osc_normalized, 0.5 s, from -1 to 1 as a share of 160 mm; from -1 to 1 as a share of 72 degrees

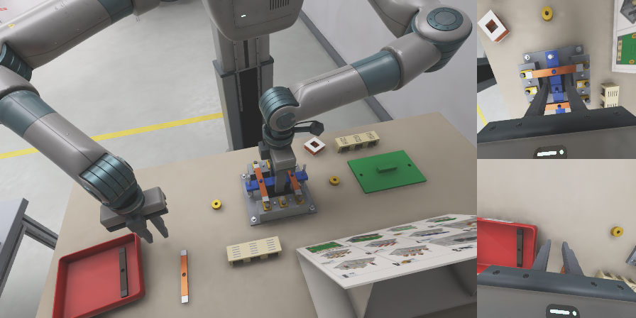R 506 -477 52, 0 0 -100, 2 100 0, 29. L 486 -127 68, 0 0 -100, 99 -17 0, 42. Base. Camera 851 -314 676, -61 15 -78, 34 94 -9

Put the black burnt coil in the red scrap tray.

[0.000, 0.000, 0.000, 0.000, 0.000, 0.000, 0.54, 0.005, -0.010, 0.000, -0.004, -0.004, 0.000, 0.78, 0.000, 0.000, 0.000]
